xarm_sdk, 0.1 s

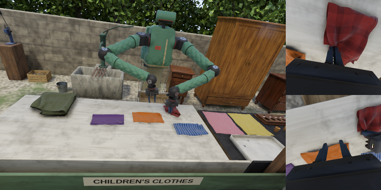R 753 -144 901, 0 17 -98, 0 98 17, 38. L 781 32 816, 0 5 -100, 0 100 5, 4. Base. Camera 1838 -406 1565, -86 14 -48, 9 99 12
right.set_servo_cartesian([752.5, -144.2, 901.4, 169.9, -0.2, 179.9])
right.set_gripper_position(293)
left.set_servo_cartesian([781.4, 32.4, 815.8, 177.0, 0.2, -179.8])
left.set_gripper_position(31)
base.move(0.0, 0.0, 0.0)

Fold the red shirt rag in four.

right.set_servo_cartesian([752.7, -144.2, 901.3, 169.9, -0.2, 179.9])
left.set_servo_cartesian([780.7, 32.7, 811.9, 177.1, 0.2, -179.8])
left.set_gripper_position(47)
base.move(-0.1, 0.0, 0.0)
